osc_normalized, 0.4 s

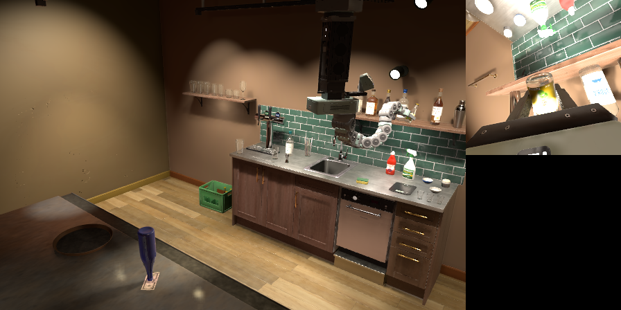R 819 240 576, 84 28 -47, -32 95 0, 53. Base. Camera -1112 -2337 1213, 17 93 -32, 98 -18 0

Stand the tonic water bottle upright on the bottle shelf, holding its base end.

[0.000, 0.000, 0.000, 0.000, 0.000, 0.000, 0.21, 0.104, 0.002, 0.050]
